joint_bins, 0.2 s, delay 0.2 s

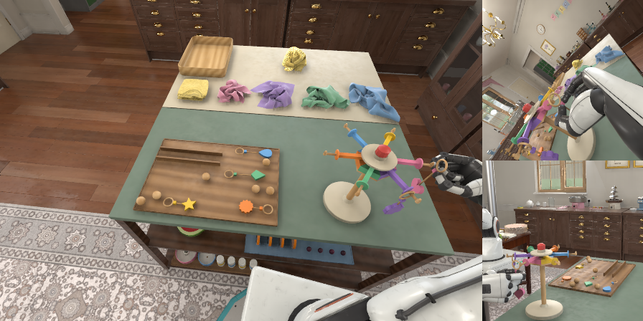R joints 55 59 74 22 134 -98, 540 -267 1020, -9 99 -5, 100 10 1, 0, tips 25 53 154, 26 81 155, 9 64 89, -14 61 79, -31 60 72. Torso joints 523. Base. Camera 14 172 1588, 60 15 -79, 25 -97 0

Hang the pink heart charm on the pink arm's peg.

126 125 138 132 121 127 0 128 128 128 128 128 128 128 128 128 128 128 128 128 128 128 128 128 128 128
